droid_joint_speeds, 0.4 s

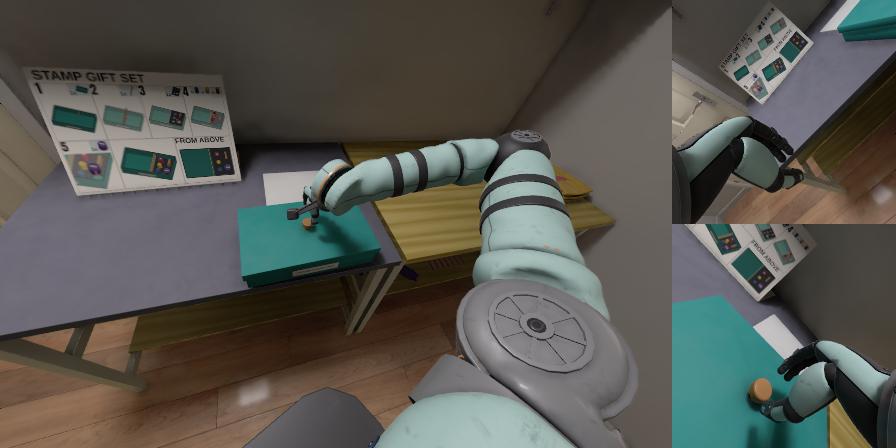R joints 81 85 -74 132 73 -91 122, 493 -275 119, 7 -1 -100, 94 -32 7, 39, tips 13 14 104, 17 65 105, 3 65 106. L joints 98 108 -89 130 95 -50 45, 457 313 169, -1 1 -100, -94 34 1, 20, tips 13 -23 105, 18 -56 106, 3 -56 105. Torso joints 180. Base. Head -37 38. Camera 170 -52 516, 49 -48 -73, -59 -80 13

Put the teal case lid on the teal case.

[0.04, 0.60, 0.18, 0.04, 0.27, 0.39, -0.60, 0.52, 0.000, 0.000, 0.000, 0.000, 0.000, 0.000, 0.000, 0.000, 0.000, 0.00, 0.00, 0.00, 0.00, 0.00, 0.00, 0.00, 0.75, 0.000, 0.000, 0.000, 0.000, 0.000, 0.000, 0.000, 0.000, 0.000, 0.000, 0.000, 0.000, 0.000, 0.00, 0.00]
